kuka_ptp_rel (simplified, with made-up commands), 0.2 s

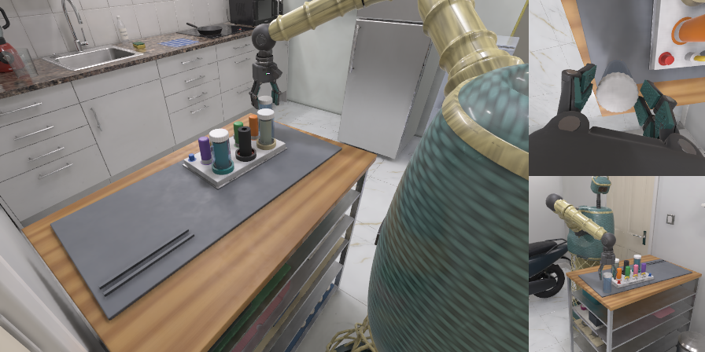R joints 137 46 24 90 -56 -66 50, 782 -471 116, 0 0 -100, 52 85 0, 74. Torso joints 590. Base. Camera 168 403 546, 47 -65 -60, -82 -57 -2

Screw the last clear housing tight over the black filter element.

PTP_REL {A1 -0.15, A2 -0.06, A3 0.00, A4 -0.05, A5 0.01, A6 0.12, A7 0.00}
